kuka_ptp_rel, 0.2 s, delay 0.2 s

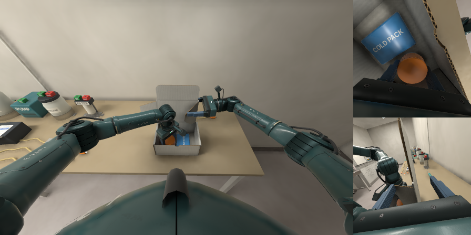R joints 56 31 -65 60 -29 65 -98, 560 -62 214, 1 100 -9, 100 -1 1, 90. L joints 63 15 -85 77 -114 82 -75, 478 41 40, 0 0 -100, -69 73 0, 64. Torso joints 457. Base. Head 0 45. Camera 109 0 588, 71 0 -70, 0 -100 0

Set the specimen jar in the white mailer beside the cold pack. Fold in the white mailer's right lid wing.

R: PTP_REL {A1 0.08, A2 -0.11, A3 0.01, A4 -0.32, A5 -0.01, A6 0.41, A7 -0.12}
R: GRIP(51.6)
L: GRIP(55.3)
